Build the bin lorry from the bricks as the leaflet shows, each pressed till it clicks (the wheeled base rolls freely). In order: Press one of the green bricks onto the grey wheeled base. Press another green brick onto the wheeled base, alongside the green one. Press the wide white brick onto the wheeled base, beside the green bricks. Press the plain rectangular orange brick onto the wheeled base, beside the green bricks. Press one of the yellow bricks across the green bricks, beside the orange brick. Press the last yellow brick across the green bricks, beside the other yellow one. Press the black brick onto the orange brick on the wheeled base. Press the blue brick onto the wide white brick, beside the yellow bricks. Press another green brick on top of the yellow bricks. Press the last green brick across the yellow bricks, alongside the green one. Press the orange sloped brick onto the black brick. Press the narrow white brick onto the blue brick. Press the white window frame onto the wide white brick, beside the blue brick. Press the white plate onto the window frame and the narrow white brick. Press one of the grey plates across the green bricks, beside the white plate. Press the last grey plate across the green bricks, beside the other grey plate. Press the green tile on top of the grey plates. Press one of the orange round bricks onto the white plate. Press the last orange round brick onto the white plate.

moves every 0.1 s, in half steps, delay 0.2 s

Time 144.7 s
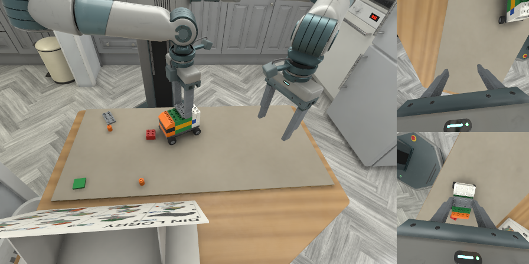C548 R496625384500600500550500413062e411549385 L564616359500600500450500587090e602541435

R500502503
R499508502
R499524502
R499538502
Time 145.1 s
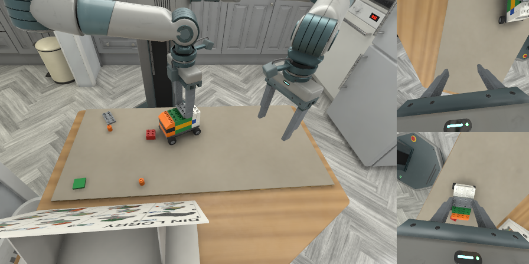C548 R497626385500600500549500413062e412549385 L564616359500600500450500587090e602541435

R499538502
R496532502
R494516501
R494502501
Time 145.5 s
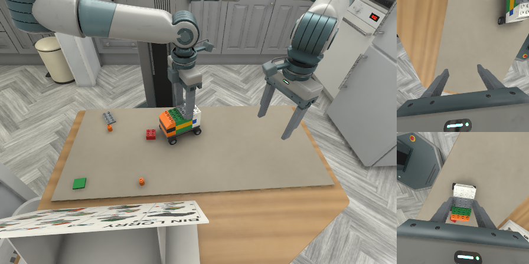C548 R497627385500600499550499413063e413550385 L564615359500600500450500587090e602541435

R496498502
hold
hold
hold
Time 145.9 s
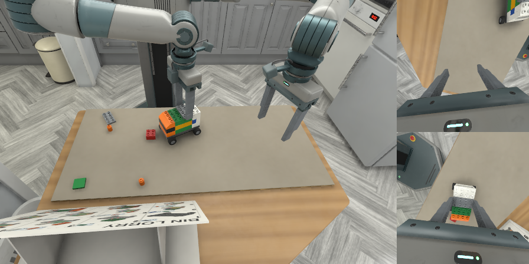C548 R497627385500600500550500413062e412550385 L564616359500600500450500587090e602542435

hold
hold
R497498500500500500510
hold
